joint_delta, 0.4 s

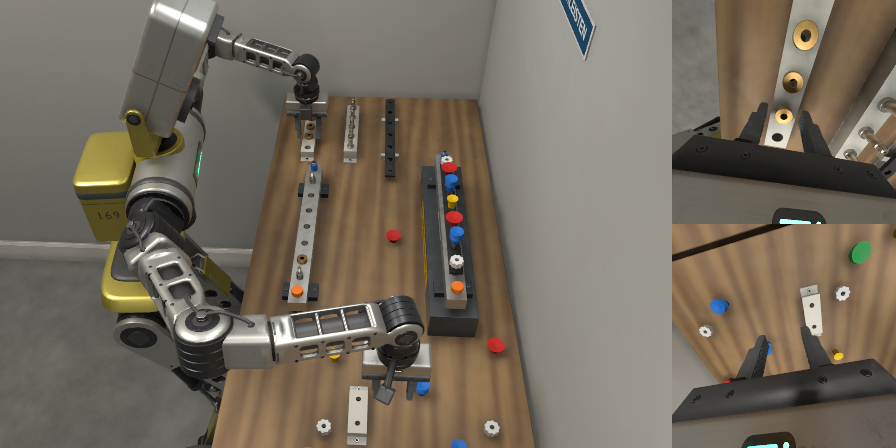R joints 118 64 -122 77 -77 88 -75, 468 -458 132, 0 1 -100, -99 11 0, 46. L joints 74 90 -82 114 -94 82 -72, 338 420 38, 0 0 -100, 99 -12 0, 44. Torso joints 386. Base. Camera 354 -1013 1113, 3 70 -71, 100 -5 -2

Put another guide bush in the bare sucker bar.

L500500500500500500500456 B500500500
